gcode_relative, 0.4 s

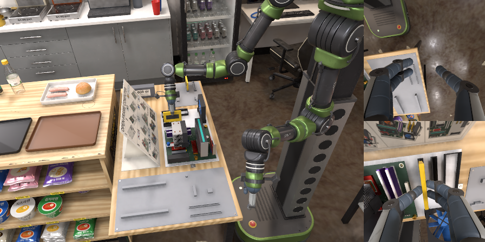R 572 -234 104, -1 -6 -100, -2 -100 6, 3, tips 0 -11 145, 12 10 147, -12 10 146. L 344 415 193, 0 0 -100, 24 97 0, 46, tips 0 32 145, 12 -31 146, -12 -31 147. Base. Camera 614 963 1068, -6 -75 -65, -99 11 -4

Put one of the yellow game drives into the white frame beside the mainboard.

T1 G91 G1 X0.1 Y-0.5 Z-2.6 A0.0 B0.0 C0.0 S0.0
T2 G91 G1 X0.0 Y0.0 Z0.0 A0.0 B0.0 C0.0 S45.9
